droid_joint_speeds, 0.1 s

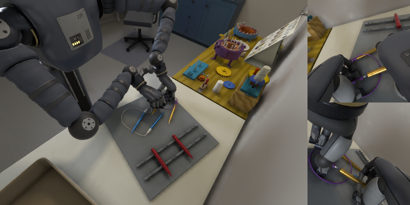R joints 47 7 -91 103 -14 -105 83, 467 43 21, 38 -19 -91, 92 0 39, 0, tips 18 36 105, 19 56 107, 6 45 62, -10 43 56, -22 42 51. L joints 83 48 -124 120 16 -48 120, 467 129 2, 0 -34 -94, -100 -6 2, 0, tips 18 -37 104, 19 -55 106, 7 -45 63, -10 -43 56, -22 -42 51. Torso joints 681. Base. Camera 607 -390 603, -24 60 -76, 89 44 7

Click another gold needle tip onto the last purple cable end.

[0.00, 0.01, 0.00, 0.01, 0.00, 0.00, 0.00, 1.00, 0.000, 0.000, 0.000, 0.000, 0.000, 0.000, 0.000, 0.000, 0.000, 0.000, 0.000, 0.000, 0.000, 0.000, 0.000, 0.00, -0.01, 0.00, 0.00, 0.00, -0.01, 0.00, 1.00, 0.000, 0.000, 0.000, 0.000, 0.000, 0.000, 0.000, 0.000, 0.000, 0.000, 0.000, 0.000, 0.000, 0.000, 0.000, 0.000, 0.000, 0.000, 0.00]
